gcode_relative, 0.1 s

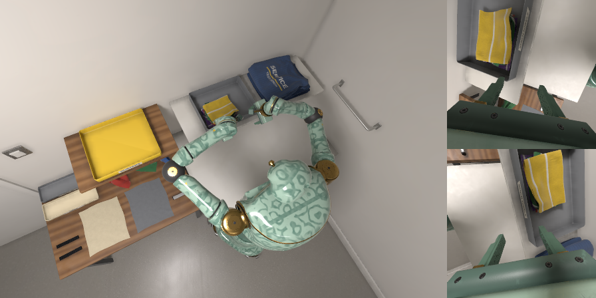R 462 -122 1288, 38 11 -92, 92 1 38, 70. L 457 78 1286, 38 -10 -92, -92 -1 -38, 70. Base. Camera -11 386 2344, 32 -24 -92, -45 -89 7

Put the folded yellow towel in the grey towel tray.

T1 G91 G1 X-0.6 Y-0.2 Z0.3
T2 G91 G1 X-1.4 Y0.0 Z-0.1 A0.2 B0.0 C0.0 S69.6
